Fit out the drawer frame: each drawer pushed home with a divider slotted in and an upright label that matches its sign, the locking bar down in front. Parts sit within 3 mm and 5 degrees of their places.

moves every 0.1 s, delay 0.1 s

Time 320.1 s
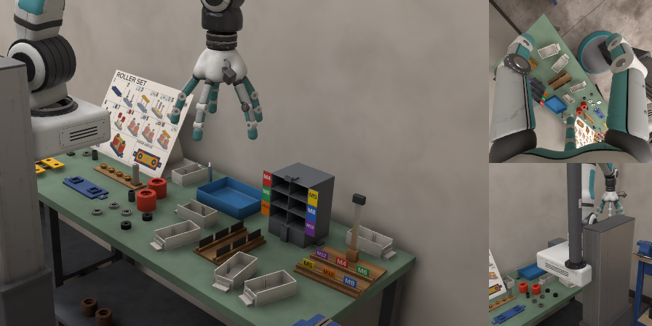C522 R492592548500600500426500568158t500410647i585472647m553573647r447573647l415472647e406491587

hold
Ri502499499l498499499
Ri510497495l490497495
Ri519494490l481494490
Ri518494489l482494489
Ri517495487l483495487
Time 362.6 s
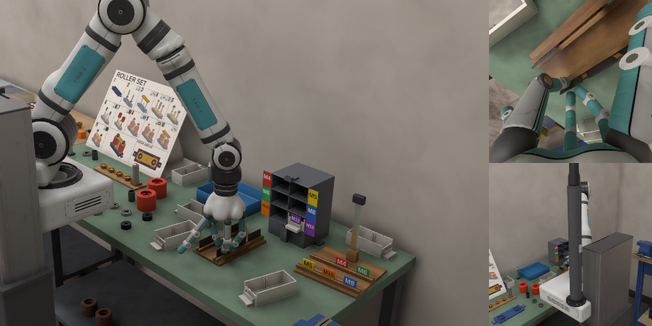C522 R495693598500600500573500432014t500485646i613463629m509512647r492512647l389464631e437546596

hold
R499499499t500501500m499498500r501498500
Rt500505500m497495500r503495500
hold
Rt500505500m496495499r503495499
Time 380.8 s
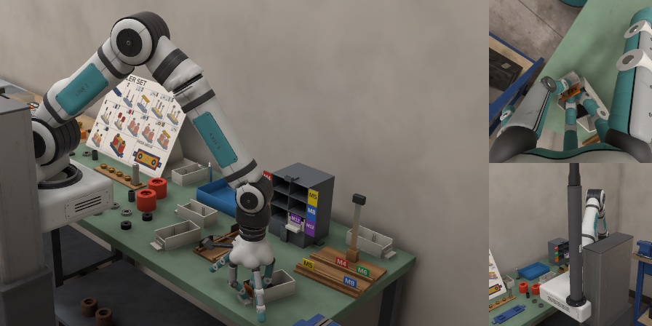C522 R512698555500600501586500552004t500489646i608465634m505508648r495508647l392465633e448558575

R499489503i494502505l506502505
R500485511499498501500i494502504l506502504
R500484521499497501500i497501502l506502504
R500485535499497501500i497501502r513479482l507502504
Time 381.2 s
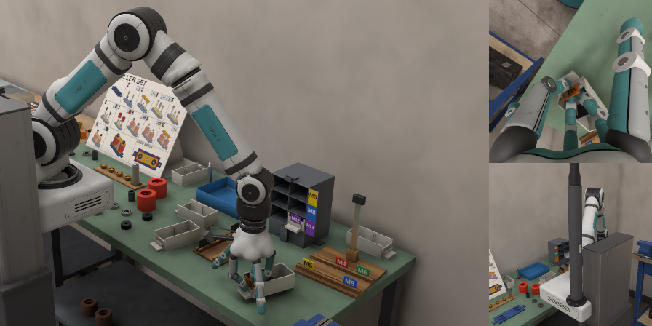C522 R512693558499600500585501553004t500490646i600467639m505509648r495509647l399467638e447556577

R499488544499496502500i496502503l507502504
R500489548498495503500r513479483l507502504
R500489550498495503500i498501501m487478482l507502504
R499488550499495502500
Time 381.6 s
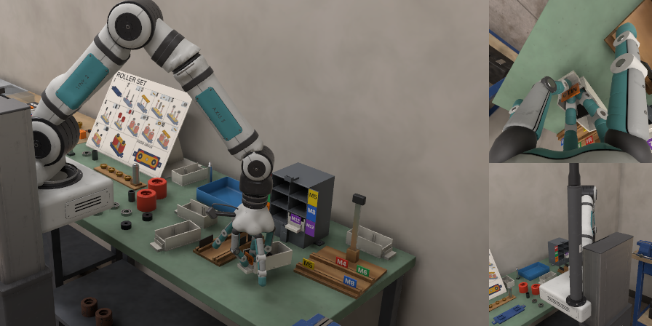C522 R511687580495600496580506559004t500490646i596469642m505509648r495509647l408470644e444551589

R499489549499495502500
R500489544499496502500i498500501m487479482r513478482
R500491538500496502500i497501502
R499494526500497501500r512479483
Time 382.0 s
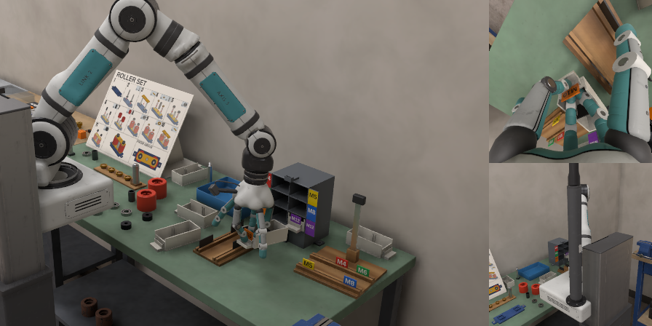C522 R511683600493600494576510564004t500490646i595469643m505509648r495508647l410471645e442550598

R499496514
R500497506
R499498503
R499499501
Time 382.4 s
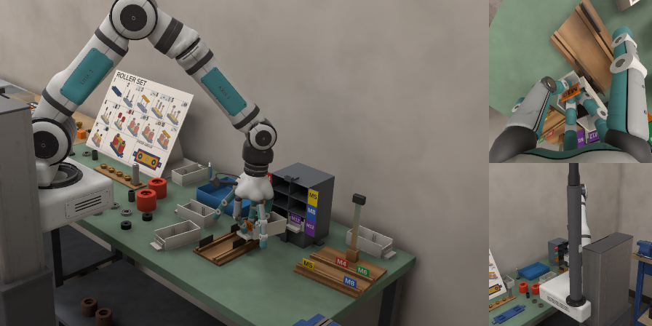C522 R510682604492599493575510565004t500490646i594470644m505509648r495509647l410471645e441550600

hold
Ri501500499m488478483
hold
Ri500500499
Ri498500501
Ri496501502
hold
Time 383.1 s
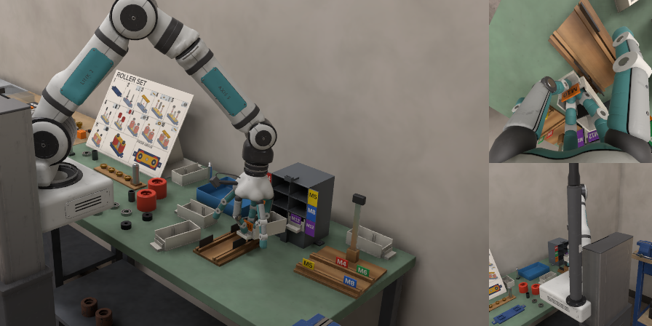C522 R510682604492600494575510565004t500490646i593470644m505509648r495509647l410471645e441550600

R499499501
R498499504500499500500
R496499508
R495499513
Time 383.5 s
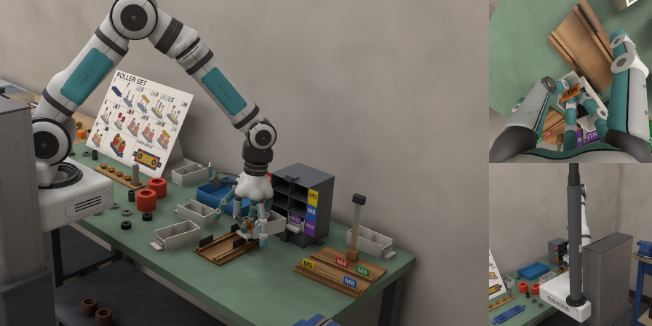C522 R510682606492599493575510566004t500490646i590471645m505509648r495509647l410471645e441550601

R495499516
R498499513500499500500
R502499509t499525482i499500500m489478483r511478483
R504499506
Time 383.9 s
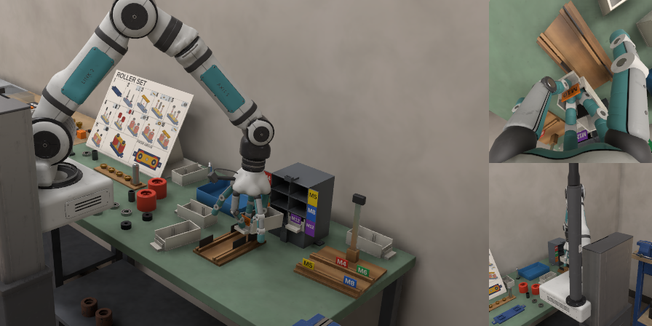C522 R509682611492599493574510566004t500490646i590471645m505509648r495508647l410471645e441549603

R504498505
R501496505
R498496504
R501499503502498498500
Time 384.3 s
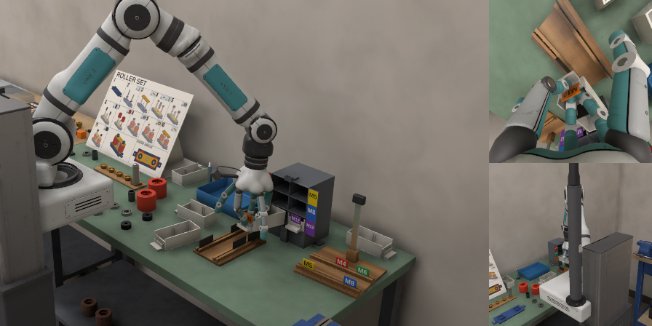C522 R510681614492599493574510566004t500490646i589471645m505509648r495508647l410471645e441550604

R506502503503496496500
R505502501
hold
hold
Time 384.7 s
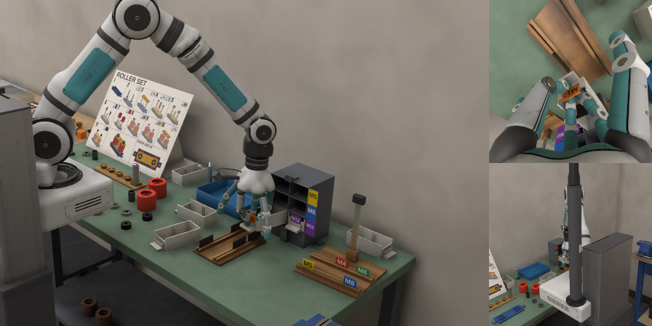C522 R512682615496600495572506569004t500490646i589471645m505509648r494508647l410471645e442550604

hold
R504501501502497498500
R509504503503495496500
R513505505503496496500
R513504507503497497500
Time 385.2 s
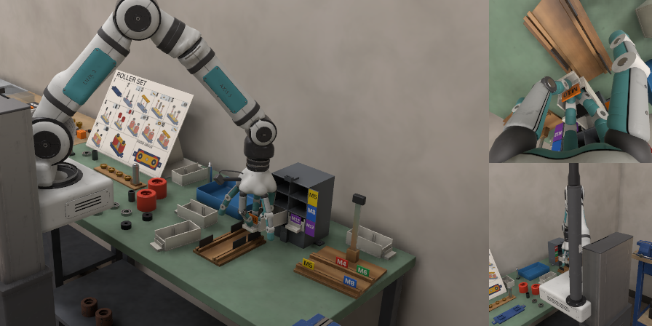C522 R515684616499600498569502572004t500490646i589471645m505509648r494508647l410471645e443551604

R509502506502498498500
R504500504
R503499503t499526482m490478483
R503499502
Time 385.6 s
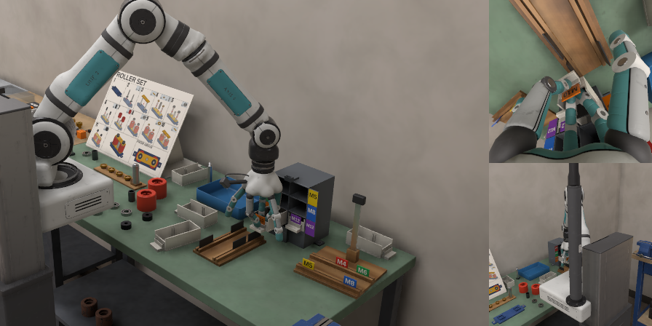C522 R519685619501600501567499574004t500490646i589471645m505509648r495508647l410471645e445553605

R502499501
Rt499525481
hold
Rt499526481
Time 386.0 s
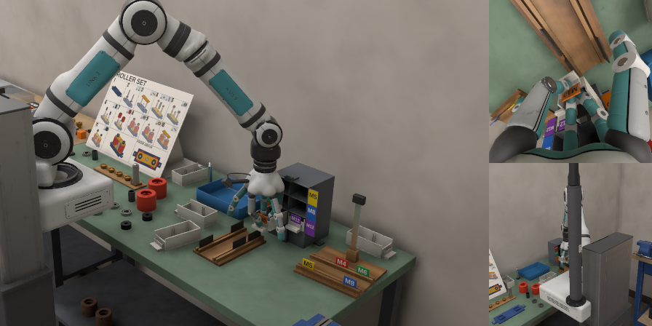C522 R520685619501600501567499574005t500490646i589471645m506509648r495509648l410471645e445553605

Rt499520487m491483488r509483488
Rt500507496m497494496r503494496
Rt500499500m501500500r499500500
R499499500
Rt500499499m501500499r499500499
Rt500500499m501500499r499500499
Rt500498499m503502499r498502499
Rt500497500m504502499r496502499
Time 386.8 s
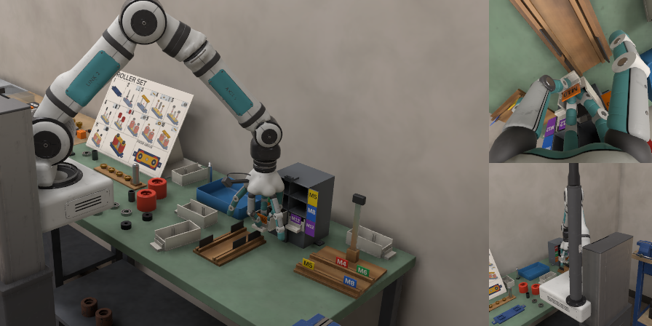C522 R520685619501600501568498574009t500488646i589471645m506511648r495511648l410471645e445553605

Rt500498500m505501499r495501499
Rt500501501r494500500
R499499499t500501500m507499500r492499500
R499497499t500501500m508499500r491499500
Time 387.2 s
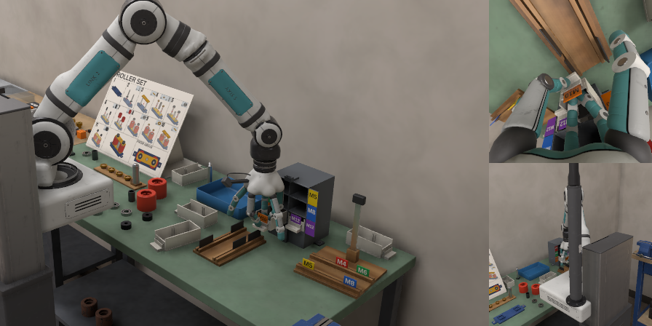C522 R520685620502600501568498574013t500486646i589471645m505514647r495514647l410471645e445553605

R499495499m509498500r490499500
R499490500m510498500r489498501
R499485499m510499501r490499502
R497483497i503499499m505501501r495500501l497499499
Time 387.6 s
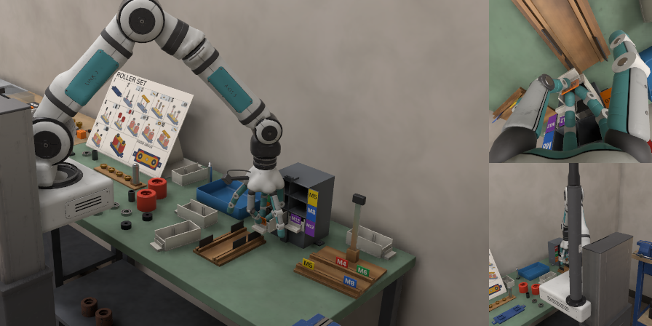C522 R520682619501600501568499574016t500486646i589471645m513511647r487512647l410471645e444552605

R493484494501500499500i512496493m498501500r502501500l487496492
R486492487503500497500t500499501i516495491m496501500r504500500l484495489
R481503481505500496500t500499500i515495490m496500499r504500499l485495489
R482514482505501497500i511496491r503499499l489496492
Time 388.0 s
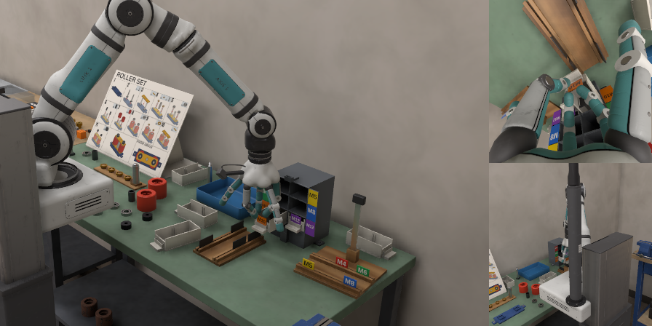C522 R516677615504600504567494574017t500486647i603466638m512513647r488512647l398467637e438548602

R487520487503501498500i504499496m498499500
R494523494501500498500r502500500l496499496
R500521500501500498500
R506513507503500497500l498500498
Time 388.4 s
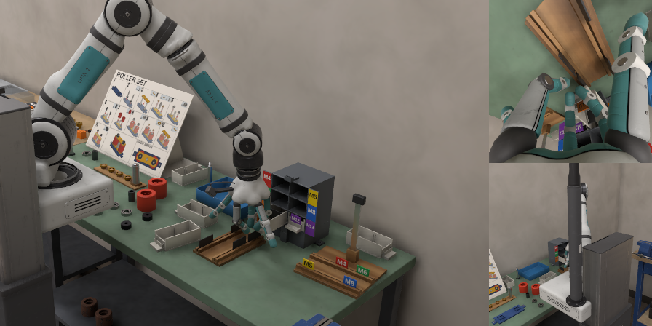C522 R512686611508599508568489573014t500485646i605466636m510512647r490512646l389464631e439548599

R511504512504500496500m499500499r501500500l498499498
R513499514505500495500i505498496l498499498
R514500515505500494500m499502501l497499497
R514500515506500494500m499502501l496499496
